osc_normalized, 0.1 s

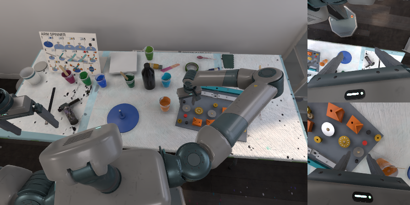R 502 -378 72, 0 0 -100, -6 100 0, 65. L 303 276 485, 0 0 -100, 0 100 0, 128. Base. Camera -55 -139 1098, 51 -3 -86, -18 -98 -7

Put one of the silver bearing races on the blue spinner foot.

[0.004, -0.003, -0.053, 0.000, 0.000, 0.007, -0.02, 0.000, 0.000, 0.000, 0.000, 0.000, 0.000, -1.00, 0.000, 0.000, 0.000]
